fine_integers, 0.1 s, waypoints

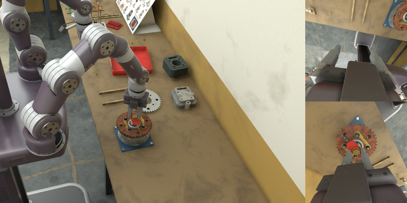R 430 -43 146, 0 0 -100, -86 51 0, 30. L 279 220 307, 1 0 -100, 0 -100 0, 94. Base. Camera 87 -997 1199, 29 66 -69, 94 -32 9
42981,-4284,14571,15599,-27239,-10,3005,27949,21971,30659,-31380,14,-90,9400,0,0,0

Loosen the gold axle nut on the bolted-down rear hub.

42906,-4357,13828,15675,-27223,-6,3005,27889,21978,30636,-31413,4,7,9400,12,-23,3
